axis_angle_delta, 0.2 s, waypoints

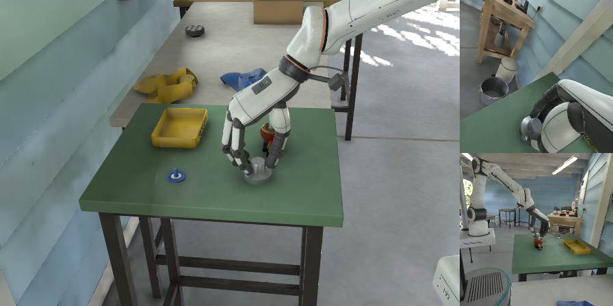R 468 -348 900, -1 1 -100, 99 10 -1, 29, tips 21 40 176, 30 90 178, 6 90 179, -18 85 172, -39 88 155. Camera 602 472 1458, -8 -84 -54, -99 12 -4

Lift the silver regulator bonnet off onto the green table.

position: 0.0 0.0 0.0; gripper: 3.1; thumb: 0.0 -0.1 0.0; index: 0.0 0.2 0.0; middle: 0.0 0.2 0.0; ring: 0.0 0.1 0.0; little: 0.0 0.2 0.0
